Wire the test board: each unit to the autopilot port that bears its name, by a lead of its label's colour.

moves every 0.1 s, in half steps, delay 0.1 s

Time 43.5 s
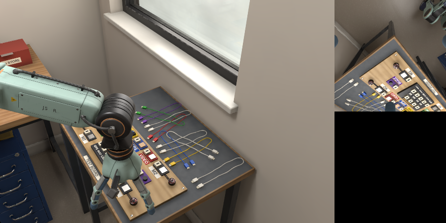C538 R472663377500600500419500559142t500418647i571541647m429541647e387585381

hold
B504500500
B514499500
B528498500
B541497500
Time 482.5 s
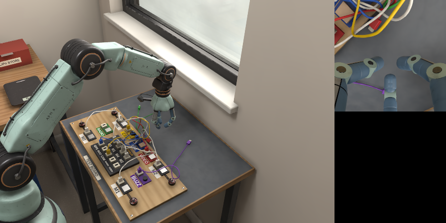C538 R493714506493599492572510569021t500481647i516509646m484509646e437613461

R496522500486558514500
R485536493491540510500
R474550486496522506500
R468544484
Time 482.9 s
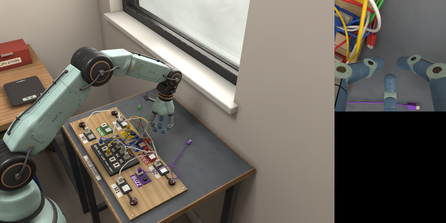C538 R490720505483598488588520543021t500481647i516509646m484509646e441619463

R468534482
R475520486
R486512490
R492510496
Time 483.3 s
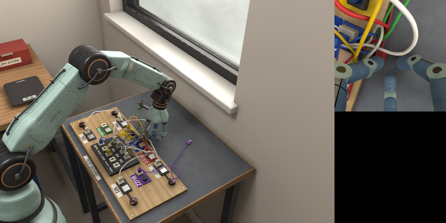C538 R484727502483598489589521541021t500481647i516509646m484509646e440618462

R497510499
R500508500
R500506500
hold
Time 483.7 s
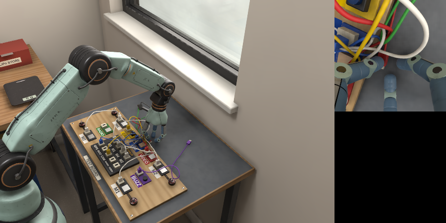C538 R484728501483598489589521542021t500482646i516509646m484509646e440618463

R500504500
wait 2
R505504502
R512502504
R517502506
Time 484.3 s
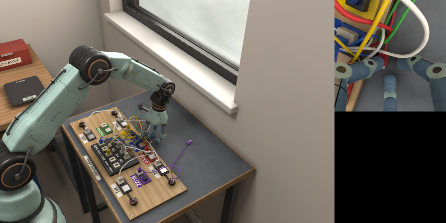C538 R484728502482598489589521542021t500481647i516509646m484509646e440618463

R522504509
R528504511
R530504512
R533502513t500501500
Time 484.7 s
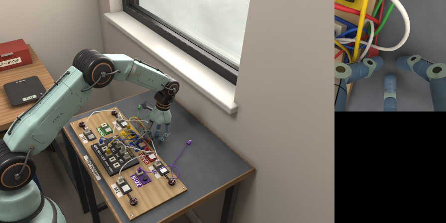C538 R488729503482598488589521541021t500481647i516509646m484509646e442622464

R530500512
R528500511
R522498509
R513490506
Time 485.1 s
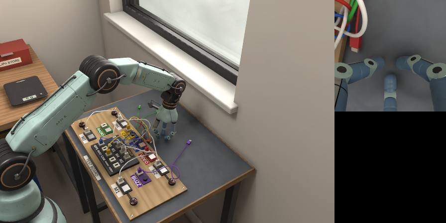C538 R495729506482598488589521542021t500482647i516509646m484509646e446628465

R503482501501500497500
R493484498503498490500
R488492496504498483500
R483494496506496476500
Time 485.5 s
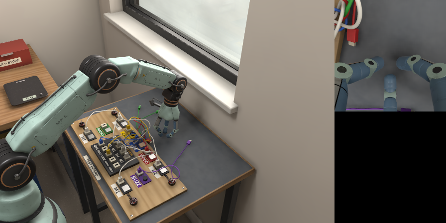C538 R496726507486598489589518542021t500482647i516509646m484509646e445626464

R483492494507496474500
R483492496507496478500
R489496498505498485500
R496498500504498492500
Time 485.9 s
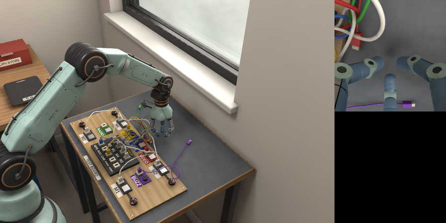C538 R493725506504600495589498545021t500482647i516509646m484509646e436613461

hold
R500500500
hold
hold
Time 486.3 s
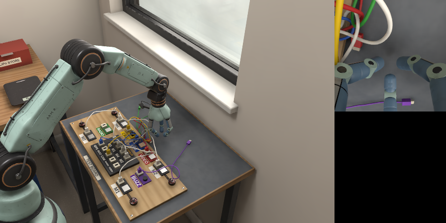C538 R492725506507600496589496546021t500482647i516509646m484509646e435612461

hold
hold
hold
R495502498499500509500
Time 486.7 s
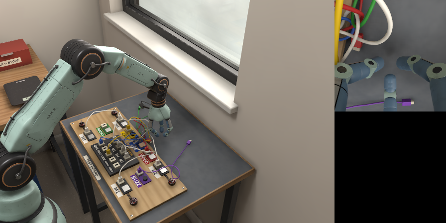C538 R492725506507600496589496546021t500482647i516509646m484509646e435612461

R490504495497500516500
R487506494499502520500
R486508492497502520500
R479508489493500520500
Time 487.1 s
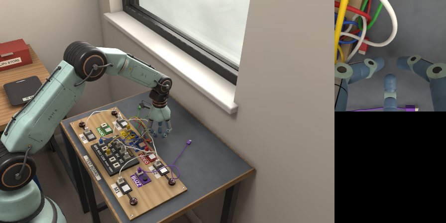C538 R490725505497600495589505545021t500482647i516509646m484509646e437614461

R468508484490500519500
R466506483491500516500
R473506485492500514500
R482506487
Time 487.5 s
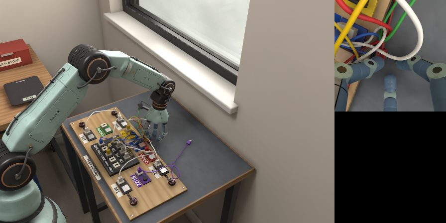C538 R483727501482598488587521544020t500482647i516509646m484509646e439617462

R491506493
R495504498
R498506501
R503508501501500497500
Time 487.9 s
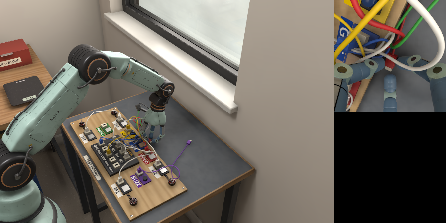C538 R481728500480597487587524544020t500483646i516509646m484509646e439617462

R503508503504500494500t500498500
R504510505507500489500
R506510504506500487500t500499500
R507512506507500489500t500501501
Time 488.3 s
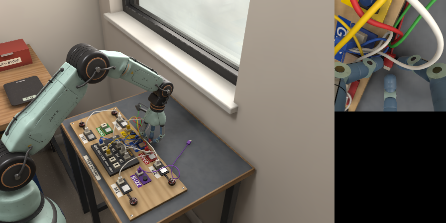C538 R482728500484598490587519545022t500480646i516509646m484509646e438615462

R507512508507500491500
R509514512505500492500t500504500
R512516515504500492500t500506499
R517516517t500506499
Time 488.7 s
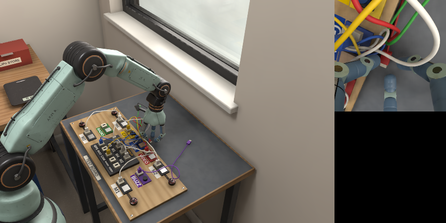C538 R483727501489599493588513546024t500477648i516509646m484509646e437614461

R518506514
R512506510
Rt500504499
Rt500504499
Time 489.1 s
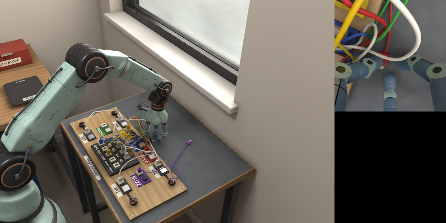C538 R486728504490599494588511546022t500480647i516509646m484509646e438616462

hold
hold
R508508504
R513508506
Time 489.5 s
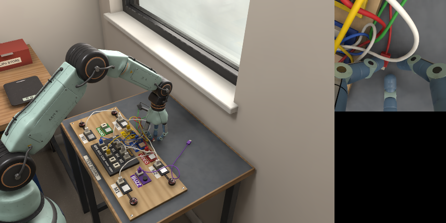C538 R486728504491599494588511546021t500481647i516509646m484509646e438616462

R520508507t500504499
R525508510
R528508513t500504499
R528508513t500504499
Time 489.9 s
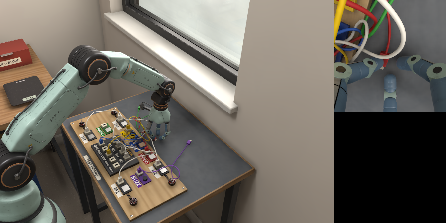C538 R489728505490599494588511546021t500481647i516509646m484509646e440618463

R526508512
R521506509
R513496506
R505486502501502497500t500504499
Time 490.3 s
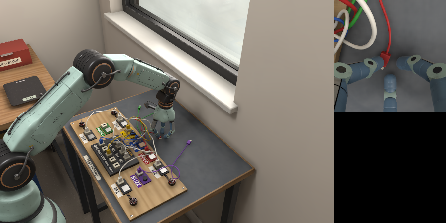C538 R494728507490599494588511546021t500482647i516509646m484509646e442622464

R496484500502504493500t500501499
R488490496501508487500t500498500
R483494494501510485500t500497501
R483492496500510483500t500497501
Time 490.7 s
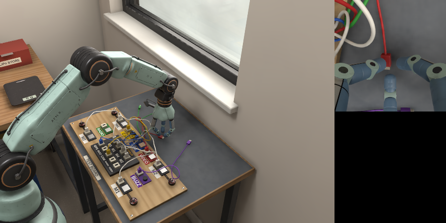C538 R493726507495600495590506543019t500484646i516509646m484509646e440618463

R488494496501508485500
R490496497500506489500
R495498498
hold
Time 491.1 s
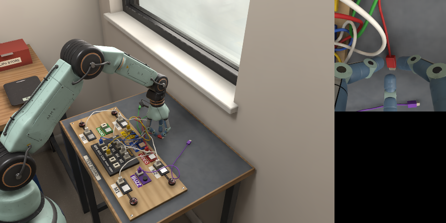C538 R490725506506600495593496537021t500481647i516509646m484509646e435612462

hold
hold
hold
hold
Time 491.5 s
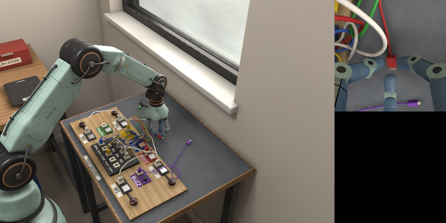C538 R490725506506600495593496537021t500481647i516509646m484509646e434612462

hold
hold
hold
R500502500500492500500
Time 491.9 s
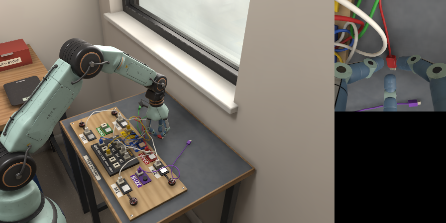C538 R490725506506600495593496537021t500481647i516509646m484509646e434612462

R501504502500484500500
R499506503500480500500
R500506504500480500500
R501508502500488500500
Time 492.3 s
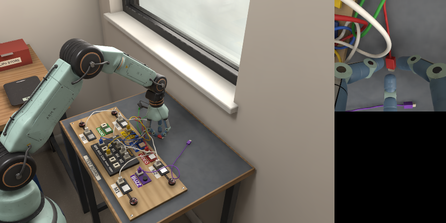C538 R490725507507600496589496546021t500481647i516509646m484509646e434612462

R500512500
R499512498
R500510500
R504506499
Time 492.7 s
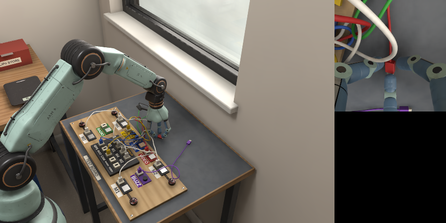C538 R490728507507600496586496550021t500481647i516509646m484509646e435613462

R506504498
R505502496
R503502497
R500504500
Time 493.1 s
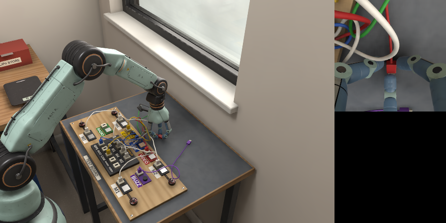C538 R491729506507600496586496550021t500481647i516509646m484509646e436614462

R497504503
hold
R498502501
hold
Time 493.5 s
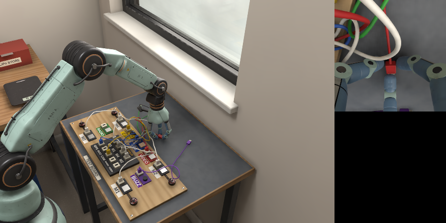C538 R491729507507600496586496550021t500481647i516509646m484509646e436614463

hold
hold
hold
hold
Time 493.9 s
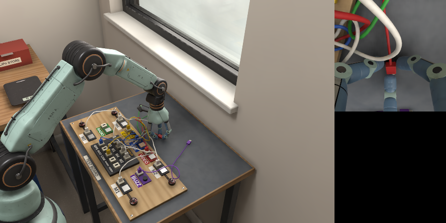C538 R491729506507600496586496550021t500482646i516509646m484509646e436614463

Rt500501500
Rt500505500i496498500m504498500
R498500501
Rt500505500i496498500m502499500
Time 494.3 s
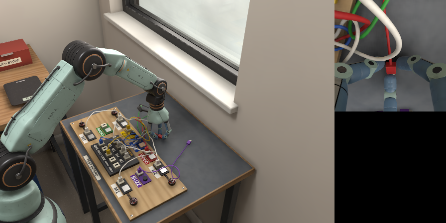C538 R491729506507600496586496550019t500483647i515509646m484509647e436614463

Rt500503499i497498498m504498498
R500492500t500507496i491494495m510494495
R500482500t500511494i486491492m515491492
R500474500t500511495i485491492m516491492
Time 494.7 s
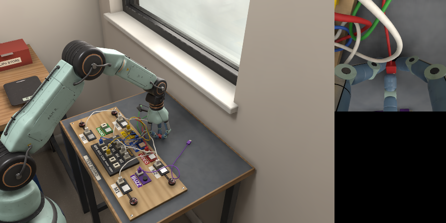C538 R491729507507600496586496550015t500486647i514508646m486508647e435613463

R500472500t500509496i489492494m509495495
R500474500t500507497i491493495m506496497
R500482500
hold
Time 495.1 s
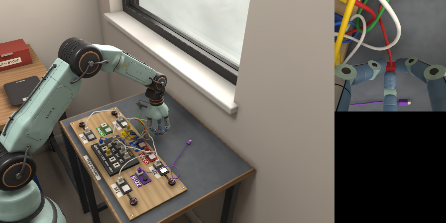C538 R491722507507600496586496550010t500487646i512509646m490505645e433610461

hold
hold
hold
hold
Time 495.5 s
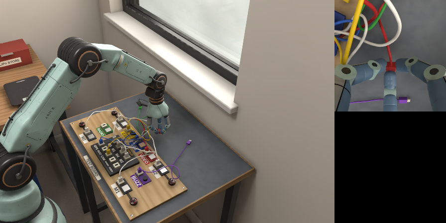C538 R491722507507600496586496550010t500487646i512509646m490505645e433610461

hold
hold
hold
R505496502500494500500
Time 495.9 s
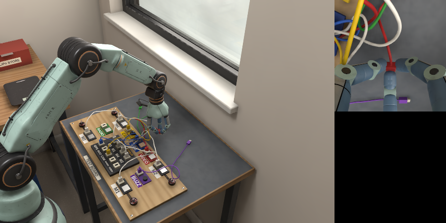C538 R491722507507600496586496550010t500487646i512509646m490505645e433610461

R510494505501486502500
R518490508501474504500
R526486512502462506500
R528484517503456507500
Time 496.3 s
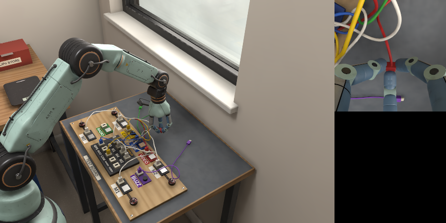C538 R493720508506600497580497559010t500487646i512509646m490505645e435611461

R527482522503454507500
R524482523502456506500
R523482526501454504500
R521482526501454502500
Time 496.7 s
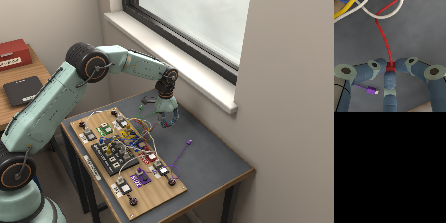C538 R499716513501600500552500585010t500487646i512509646m490505645e439617462

R519482527500454500500
R515482529500454500500
R511482530500456500500
R508482531500456500500
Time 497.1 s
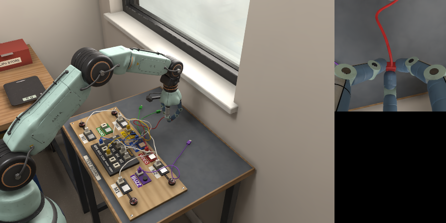C538 R502712518500600500523500597010t500487646i512509646m490505645e441621464

R506480532500454500500
R502482529500458500500
R499486526500466500500
R498492518502476499500
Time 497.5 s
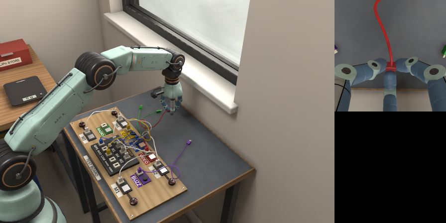C538 R504708525500600500490500599010t500487646i512509646m490505645e442626468

R499494509502486499500
R500496504500494500500
hold
hold
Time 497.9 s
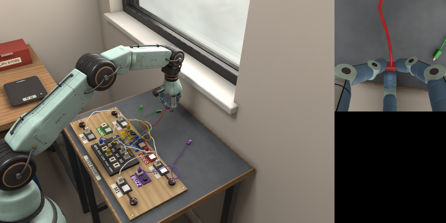C538 R503707528500600500477500597010t500487646i512509646m490505645e442628469

hold
hold
B500501500
B503507500
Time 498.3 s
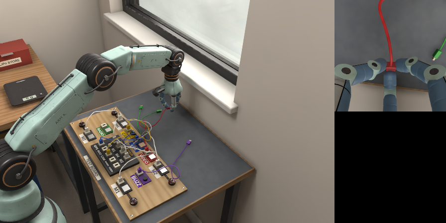C538 R503707528500600500477500597010t500487646i512509646m490505645e442628469

B506515500
B509522499
B511527499
B512530500
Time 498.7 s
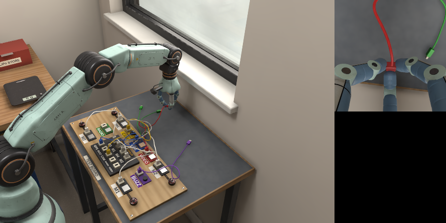C538 R500707533500600500478500597010t500487646i512509646m490505645e439628474

B511529500
B509525499
B507518499
B504510500
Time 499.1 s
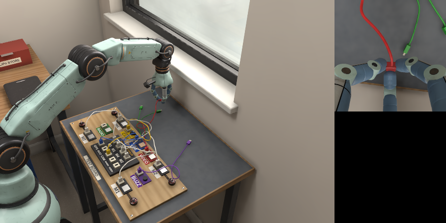C538 R493707544500600500478500597010t500487646i512509646m490505645e431628485

hold
hold
hold
hold
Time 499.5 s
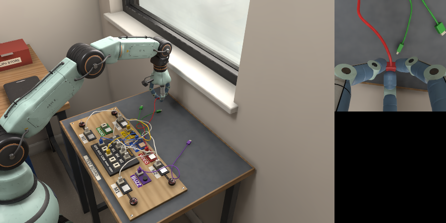C538 R492707546500600500478500598010t500487646i512509646m490505645e430628487

hold
hold
hold
R496500508500494500500
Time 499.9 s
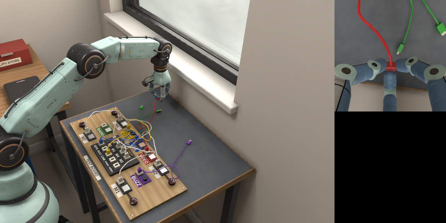C538 R492707546500600500478500598010t500487646i512509646m490505645e430628487

R494498517500486500500
R489498534500474500500
R483498547502462499500
R481500552507458495500
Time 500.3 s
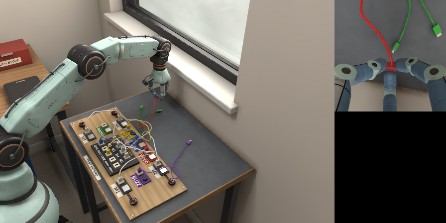C538 R490707550500600500467500594010t500487646i512509646m490505645e430630489

R479502551514456491500
R476502550518456491500
R475504548521456492500t500508496i490493495m507496496
R478506544521460494500i491493495m507497496
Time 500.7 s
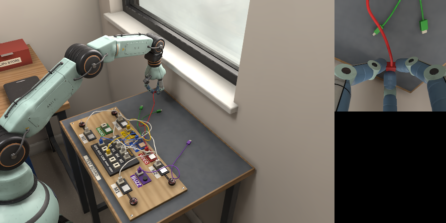C538 R485707562504600509438495578010t500487646i512509646m490505645e426630492

R482504537518466496500i490492495m507496496
R486504526512476498500t500507497i491493495m506497496
R491502516508486499500
R496502508504494500500
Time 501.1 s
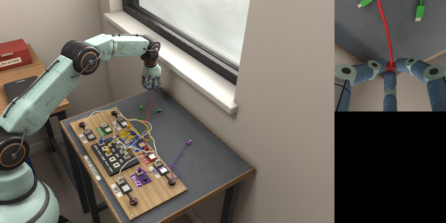C538 R481708570503597523420489558010t500487646i512509646m491505645e424627492

hold
R500500500500500500500
hold
R500502500
R496512500496498501500
